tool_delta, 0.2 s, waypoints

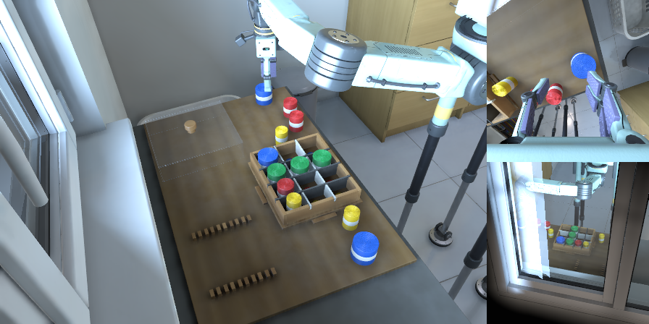R 26 666 1012, 1 100 -1, 9 1 100, 66. Base. Camera 781, -5 70 71, 100 7 0

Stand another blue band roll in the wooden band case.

R517533510499501497500 B499500500
